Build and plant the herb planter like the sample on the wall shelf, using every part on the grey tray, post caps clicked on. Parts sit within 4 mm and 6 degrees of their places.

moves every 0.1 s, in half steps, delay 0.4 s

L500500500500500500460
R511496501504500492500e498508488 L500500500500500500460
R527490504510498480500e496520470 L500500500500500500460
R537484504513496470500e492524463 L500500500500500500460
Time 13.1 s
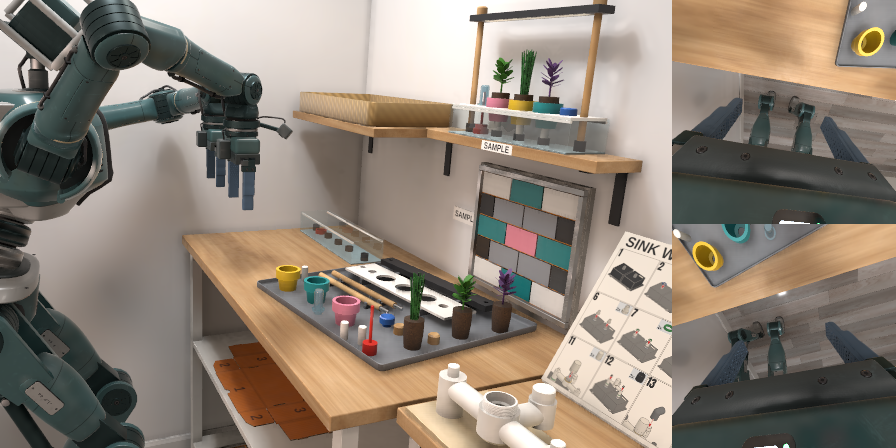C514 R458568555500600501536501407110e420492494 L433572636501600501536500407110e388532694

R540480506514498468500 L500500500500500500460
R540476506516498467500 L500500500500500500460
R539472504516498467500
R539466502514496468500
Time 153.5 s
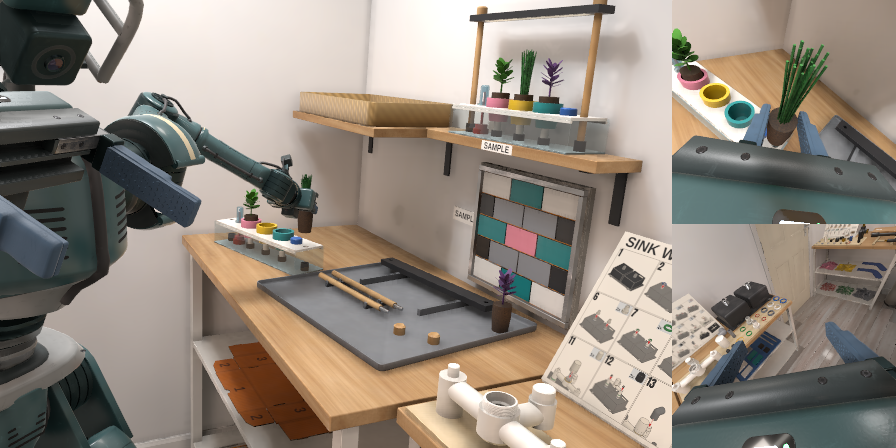C514 R474525337586540469466500406110e355514335 L485589651527542587596500471038e410529577

L439504563500484500500
L453512543500488500500
L471518527
L487514511
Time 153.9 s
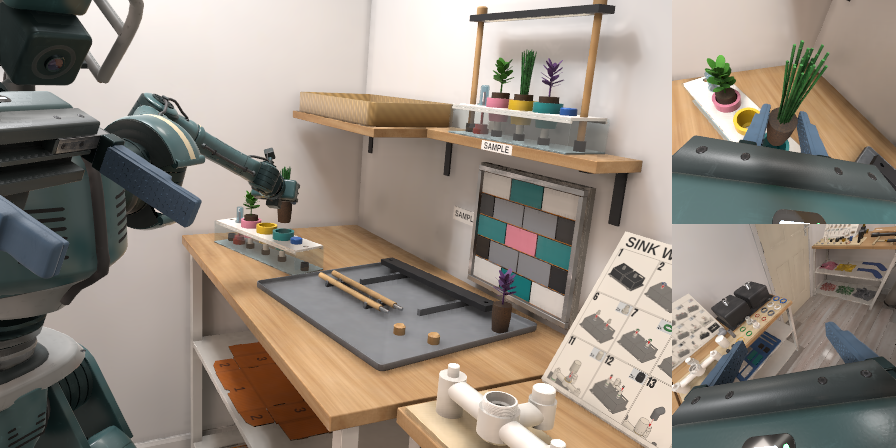C514 R474525337586540469466500406110e355514335 L471588668517542589598500482038e411530577

L495504504
hold
hold
hold
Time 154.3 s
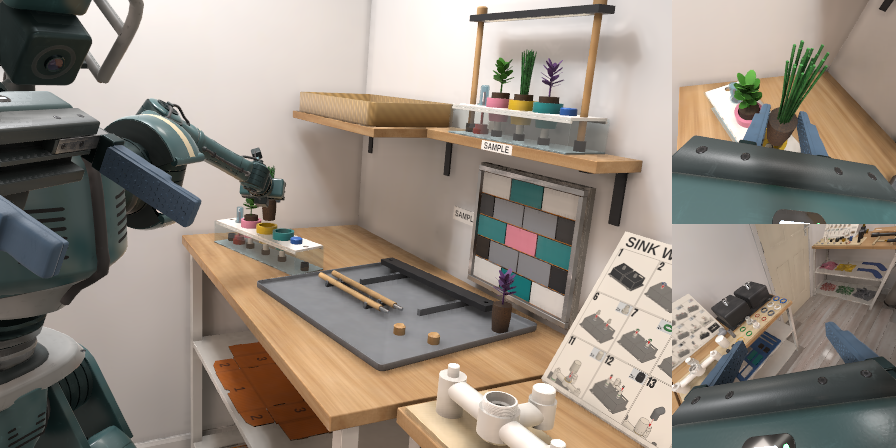C514 R474525337586540469466500406110e355514335 L461590678509542590600500490038e412533578

L497508499
L495516497
L496518499
L500518500
L502528499
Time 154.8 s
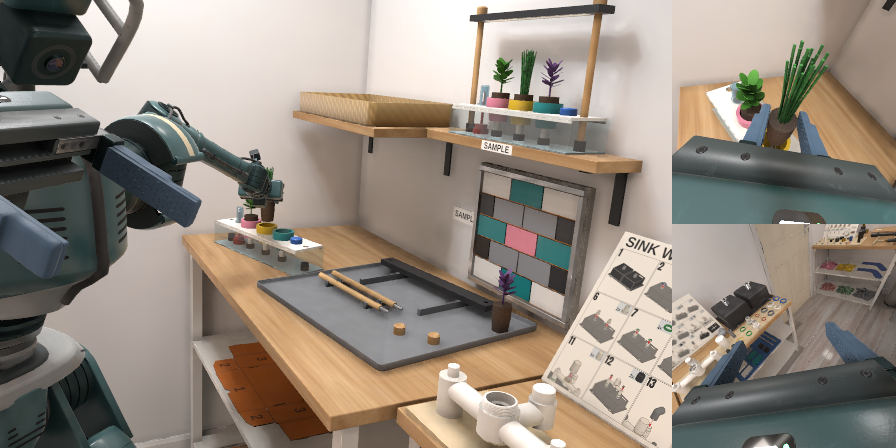C514 R474525337586540469465500406110e355514335 L460591679509542590600500490038e412534578

L500538500
L500544500
L500544500
L500530500
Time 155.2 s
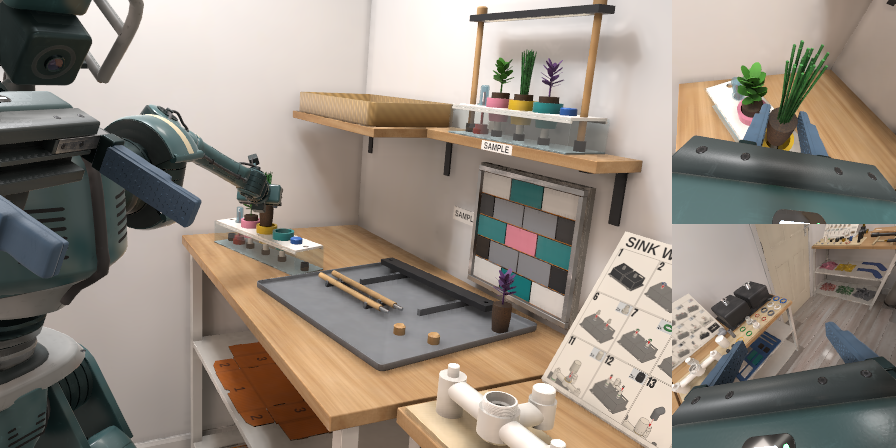C514 R474525337586540469465500406110e355514335 L460595679509542590600500490038e412538579

L500514500
hold
L499502498
hold
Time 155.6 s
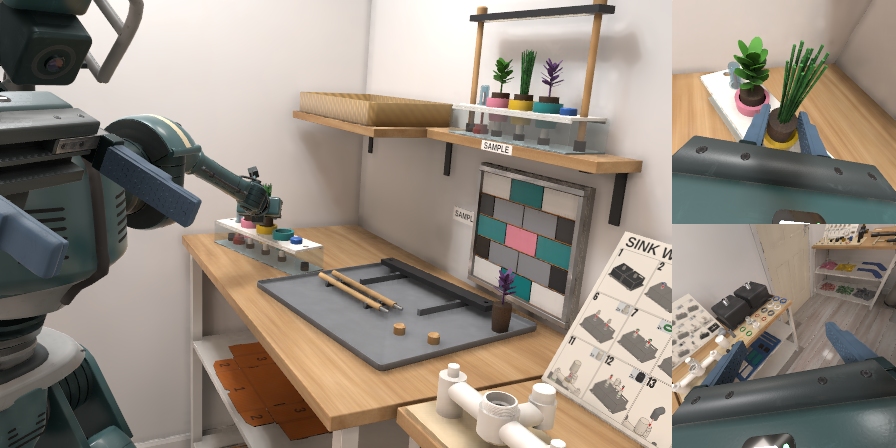C514 R474525337586540469466500406110e355514335 L460604678509542590600500490038e413543579

hold
L500500500500500500514
hold
hold
hold
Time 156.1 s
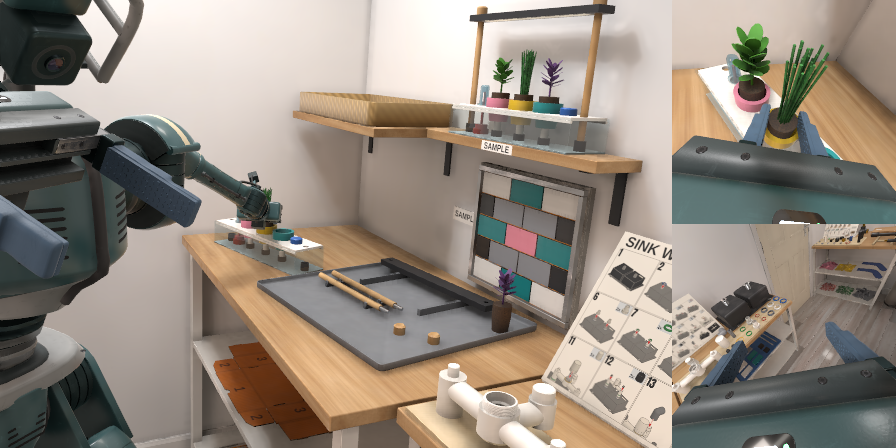C514 R474525337586540469465500406110e355514335 L460606678509542590600500490038e413545579

hold
hold
hold
hold
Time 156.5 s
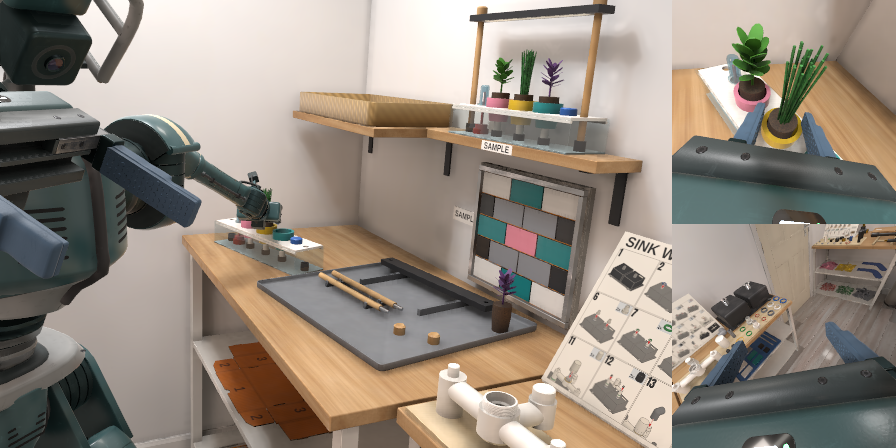C514 R474525337586540469465500406110e355514335 L460606678509542590600500490052e413545579

L497494480
L497488459
L507478441
L524476428500500500506
L554478427500504500500e499472498
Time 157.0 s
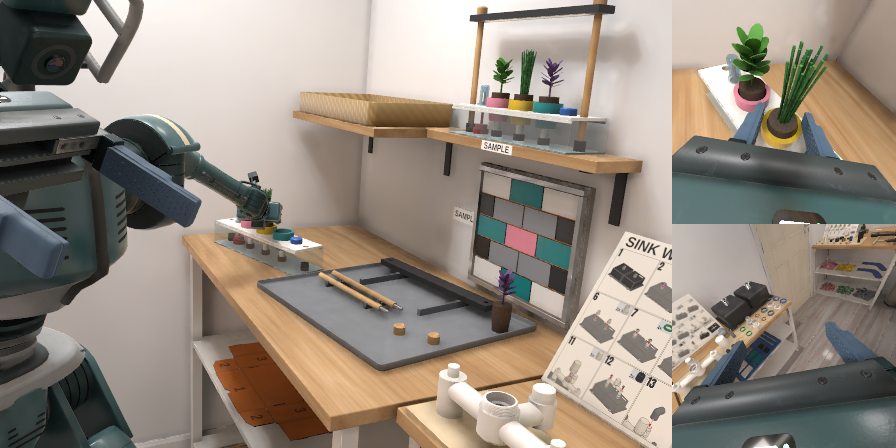C514 R474525337586540469465500406110e355514335 L460606678509542590600500490052e413545579

L578482431500508500500
L591490431500510500500
L593494431500510500500
L590496428500510500500
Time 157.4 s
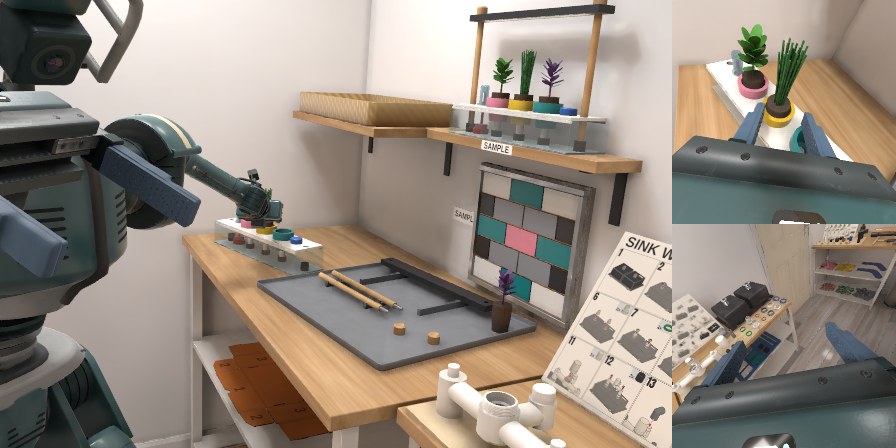C514 R474525337586540468465500406110e355514335 L462602667509542590600500490056e406540577

L587500426500510500500
L585502425500510500500
L584504423500510500500
L581508420500510500500
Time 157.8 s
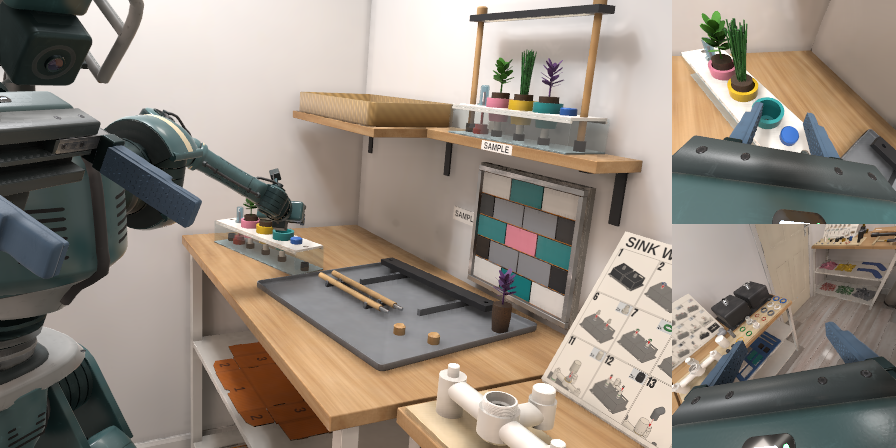C514 R474525337586540469465500406110e355514335 L482599650516542589599500483058e414538579

L578510419500510500500
L578510419500510500500
L578510417500510500500
L575512416500510500500
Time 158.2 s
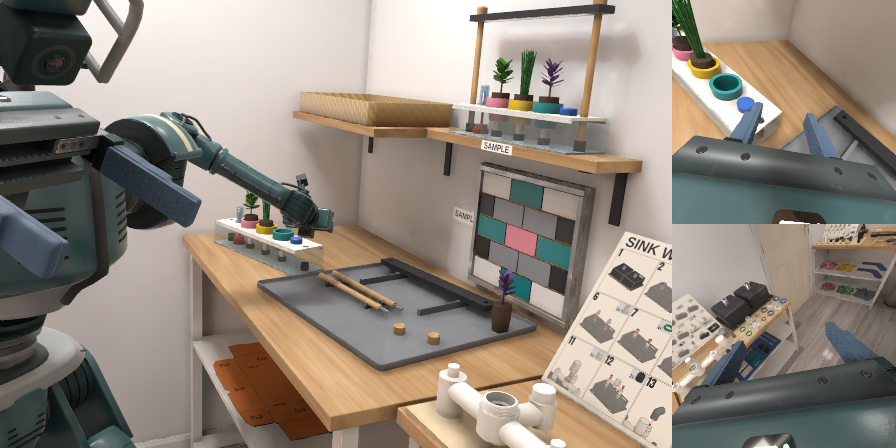C514 R474525337586540469465500406110e355514335 L501599634522542588597500476058e425540581

L573514416500510500500
L575514416500510500500
L575514416500510500500
L573514416500510500500
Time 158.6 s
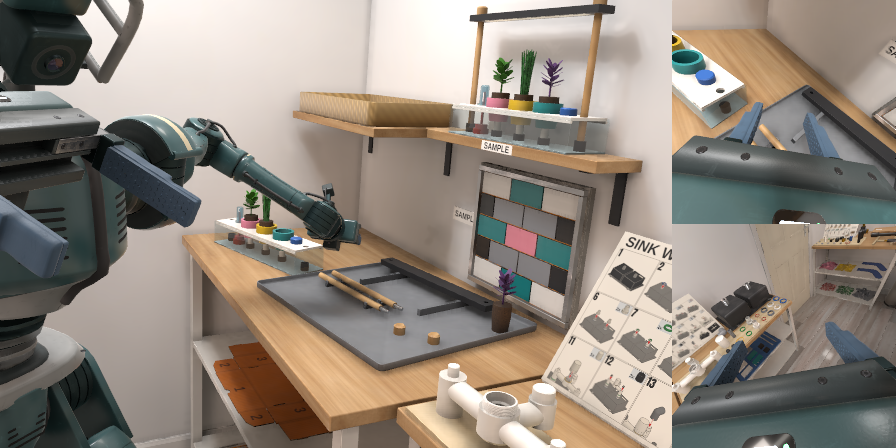C514 R474525337586540469465500406110e355514335 L516601618528542586595500469058e435542581

L572514414500510500500
L574512414498510501500
L575512416498510501500
L576512418500510500500
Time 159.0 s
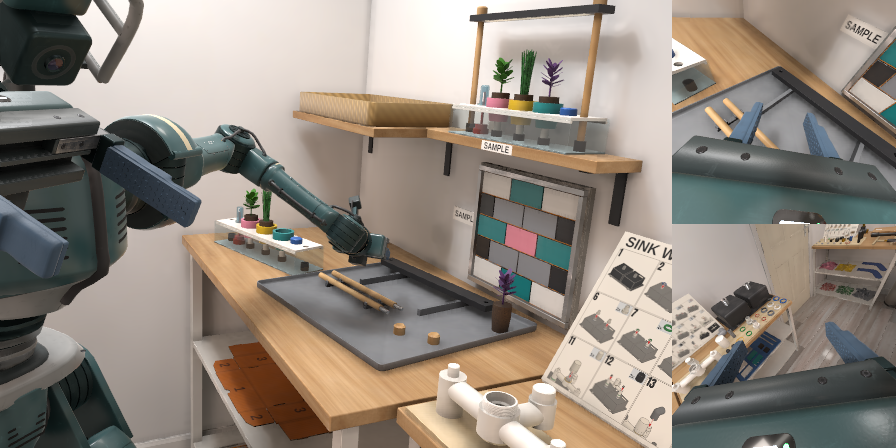C514 R474525337586540469465500406110e355514335 L534604598535542584592500462058e457545577

L578510417500510500500
L580508418500510500500e574506443
L581508420500510500500e573502435
L584504423500510500500
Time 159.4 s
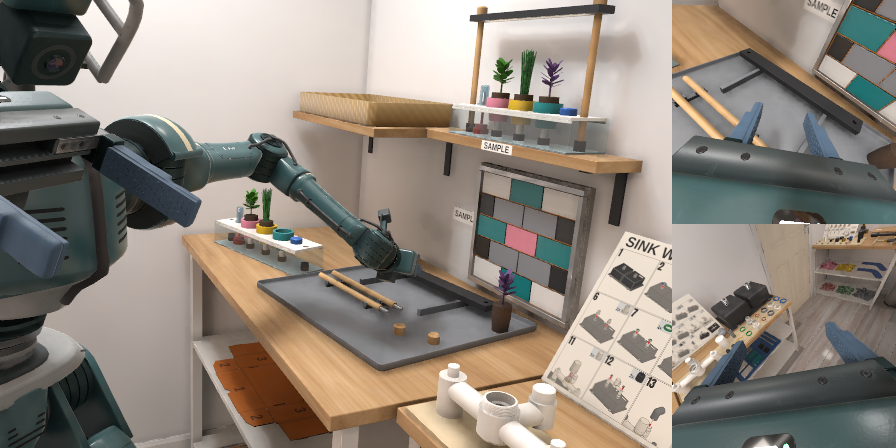C514 R474525337586540469465500406110e355514335 L548606582540542581590500456058e470547571

L586504429500512500500
L583504440498512501500
L574504456498510501500
L557506476
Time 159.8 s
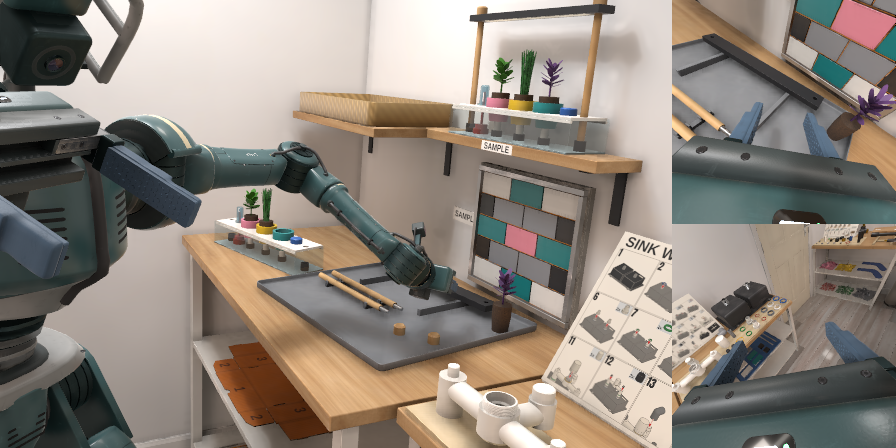C514 R474526337586540469465500406110e355514335 L568608563546542578586500449058e490550555

L542506494500504500500
L522504501
L507502502
hold
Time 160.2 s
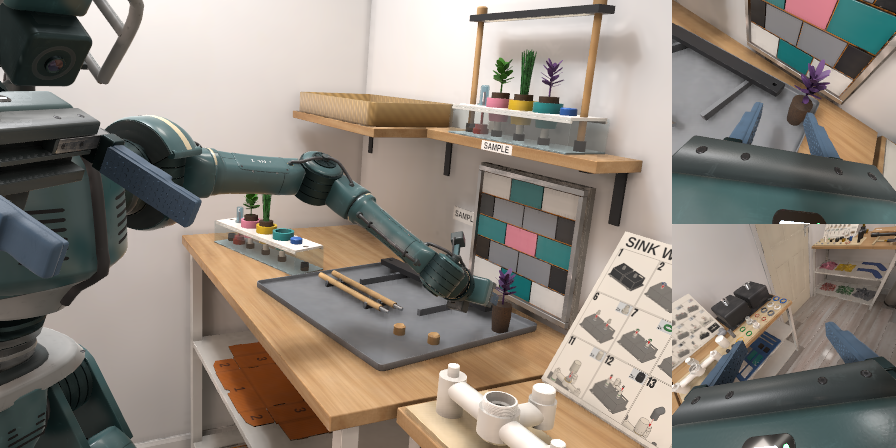C514 R474525337586540469465500406110e355514335 L583608552551542575582500443058e497552545

hold
hold
hold
L512504511
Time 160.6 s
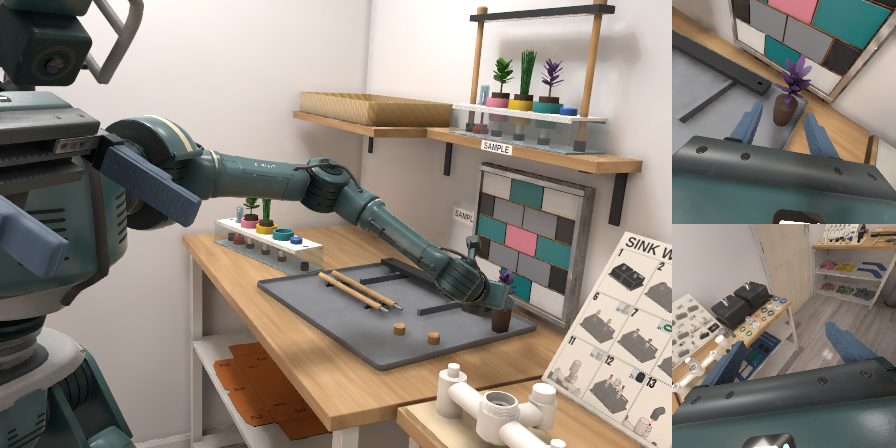C514 R474525337586540469465500406110e355514335 L589609552552542574581500442058e499554540

L524510521
L529518530
L528520533
L522516528
L515512520
L508506510
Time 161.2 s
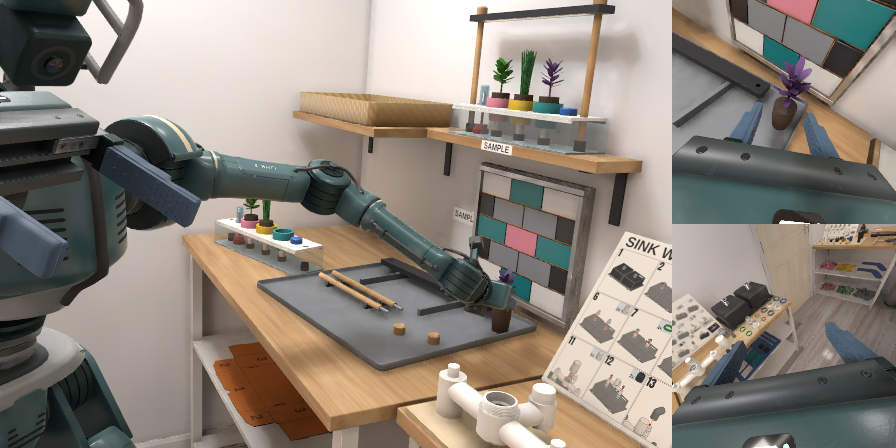C514 R474525337586540469465500406110e355514335 L591610554552542574582500442058e500555539

hold
hold
L500500500500500500497
hold
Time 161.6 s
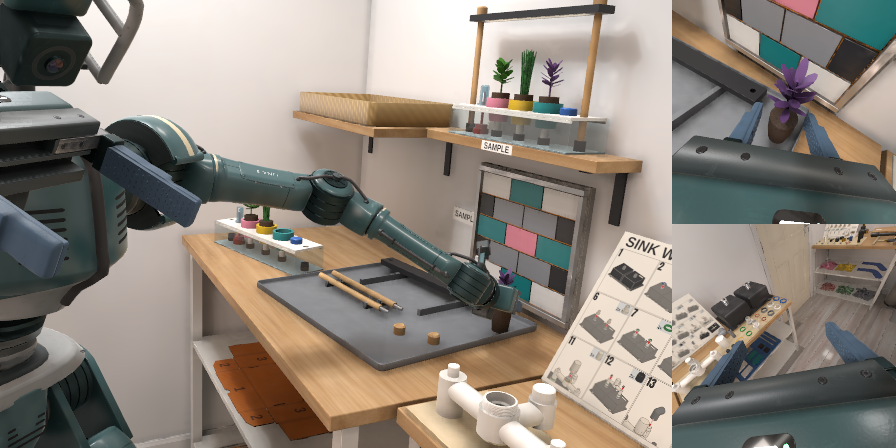C514 R474525337586540469465500406110e355514335 L596614560552542574582500442058e501559535

hold
L500500500500500500497
hold
L500500500500500500497
hold
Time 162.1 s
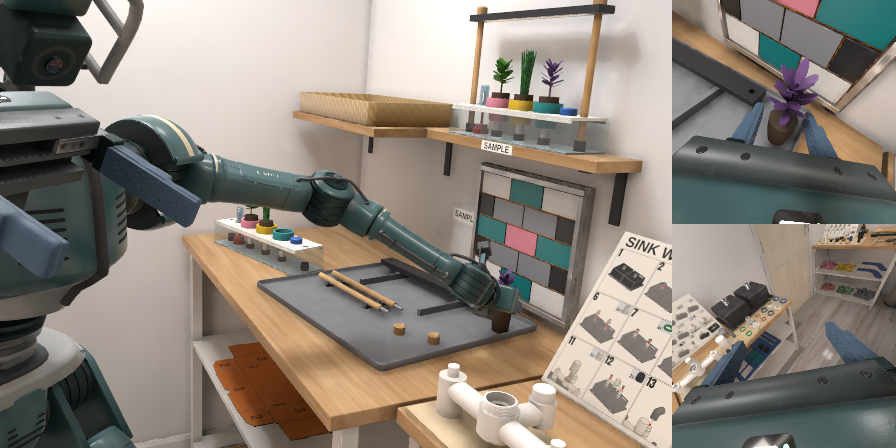C514 R474525337586540469465500406110e355514335 L596614560553542574581500442055e501559534

L500500500500500500497
hold
L500500500500500500497
hold
